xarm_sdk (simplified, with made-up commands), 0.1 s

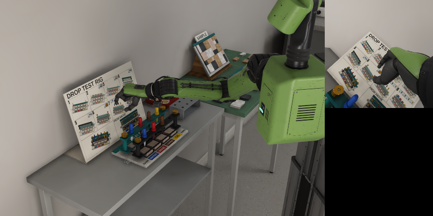R 551 -441 192, 48 -32 -82, 77 -29 56, 18, tips 15 24 124, 16 70 125, 6 43 74, -10 40 66. Base. Camera 603 1047 972, -13 -87 -47, -99 15 0
arm.set_servo_cartesian([551.1, -441.3, 192.0, 145.5, 6.1, 65.1])
arm.set_gripper_position(160)
arm.move_thumb(15.2, 23.7, 124.4)
arm.move_index(15.6, 70.4, 125.5)
arm.move_middle(5.9, 43.2, 74.0)
arm.move_ring(-9.8, 40.1, 66.0)
base.move(0.0, 0.0, 0.0)

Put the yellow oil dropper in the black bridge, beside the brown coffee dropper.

arm.set_servo_cartesian([544.9, -480.7, 182.1, 144.5, 7.9, 72.0])
arm.set_gripper_position(155)
arm.move_thumb(15.2, 24.7, 124.4)
arm.move_index(15.5, 68.8, 125.5)
arm.move_middle(5.9, 44.2, 74.3)
arm.move_ring(-10.8, 40.1, 66.2)
